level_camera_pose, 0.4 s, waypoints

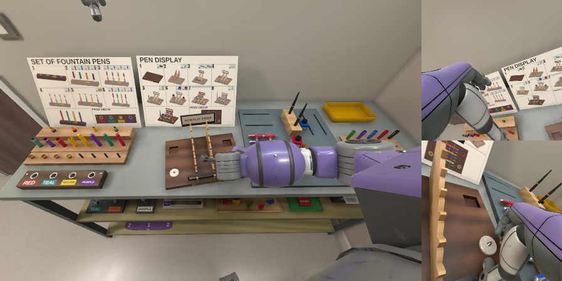R 97 568 353, 4 99 9, 51 -10 85, 29, tips 16 15 107, 16 75 107, 6 44 74, -10 40 65. L -225 85 420, 0 100 0, 36 0 -93, 96, tips 15 12 123, 21 -106 124, 4 -106 125, -13 -107 122. Base. Head -21 50. Camera 589, 0 77 64, 100 0 0
R524642338504599509551490585029t500500500i500500500m500500500r500500500 L444521355500600500536500407096t500500500i500500500m500500500r500500500 B500500500 E500500

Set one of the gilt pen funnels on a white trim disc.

R534631358502600509533491594026t500504499
